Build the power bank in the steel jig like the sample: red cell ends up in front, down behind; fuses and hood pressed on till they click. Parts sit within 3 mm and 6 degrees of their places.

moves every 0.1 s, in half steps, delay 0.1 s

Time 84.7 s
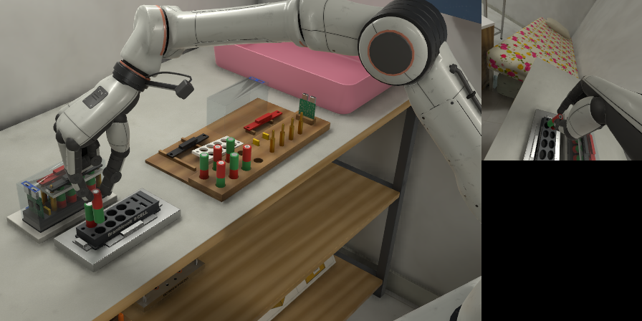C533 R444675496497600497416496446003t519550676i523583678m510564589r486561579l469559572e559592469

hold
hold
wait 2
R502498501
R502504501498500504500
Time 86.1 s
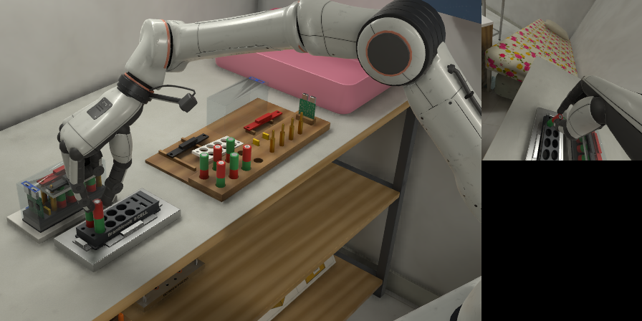C533 R444680496495600495416493446003t520549676i523583678m510564589r486561579l469559572e558593470

R503508499
R503508499
R503510499
R503508499
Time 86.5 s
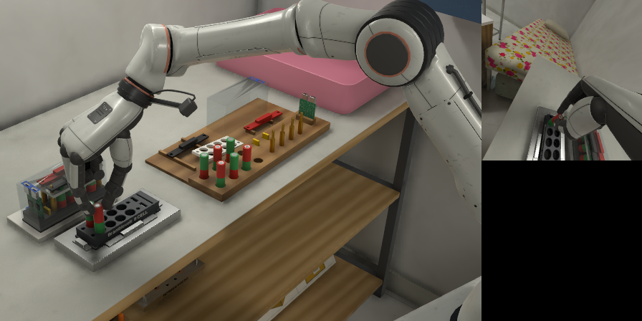C533 R444682496495600495416493446003t520549676i523583678m510564589r486561579l469559572e558593471

R502506501
hold
hold
hold
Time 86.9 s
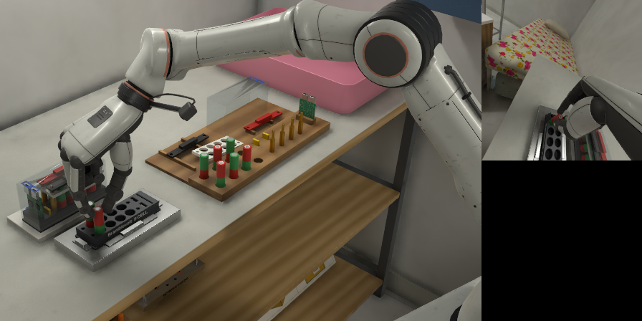C533 R444683496495600495416493446003t520550676i523583678m510564589r486561579l469559572e558593471

Rt501506499i501493498
Rt500501500i500499500
Rt500499500i500501500
R503500499t500499500i500502500
Rt500498500i500502500
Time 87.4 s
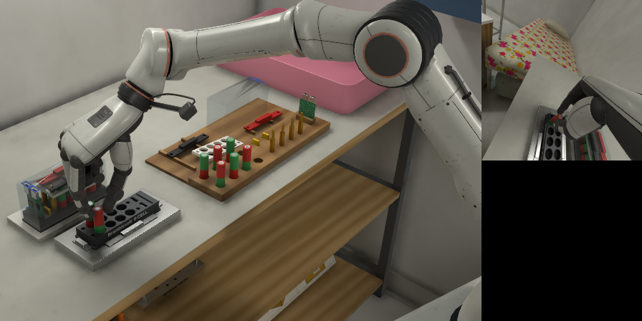C533 R444684496495600495416493446006t520548676i523585678m510564589r486561579l469559572e558593471

Rt500498500i499502500
Rt500496500i499504500
Rt501497500m500499506r500498505l501498504
Rl500498505
